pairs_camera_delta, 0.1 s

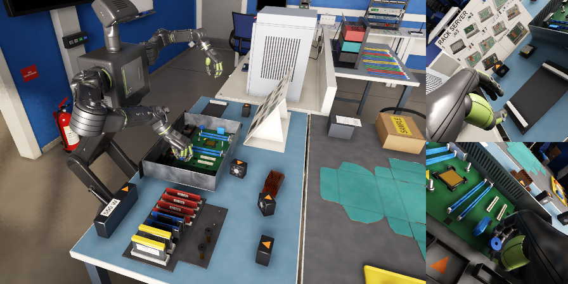R -131 64 1175, -2 83 55, 98 13 -16, 15, tips 14 32 123, 24 63 125, 6 62 125, -10 40 63, -21 39 57. L 1 -379 1561, -3 83 55, -84 -32 44, 23, tips 15 -28 124, 24 -66 126, 6 -66 125, -10 -40 66, -21 -40 59. Base. Camera 745, 3 -83 -56

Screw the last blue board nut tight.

R: position x=+0 y=-1 z=-1 rotation rx=-0.1 ry=+1.6 rz=+1.2 grip=-15 thumb thumb_x=+5 thumb_y=+27 thumb_z=-11 index index_x=-3 index_y=-15 index_z=-5 middle middle_x=+0 middle_y=-15 middle_z=-7 ring ring_x=+0 ring_y=+0 ring_z=-3 little little_x=+1 little_y=+0 little_z=-2 | L: position x=+0 y=+0 z=+0 grip=+1 thumb thumb_x=+0 thumb_y=+1 thumb_z=+0 index index_x=+0 index_y=-1 index_z=+0 middle middle_x=+0 middle_y=+0 middle_z=+0 ring ring_x=+0 ring_y=+0 ring_z=+0 little little_x=+0 little_y=+0 little_z=+0 | base forward=+0 left=+0 turn_left=+0.0
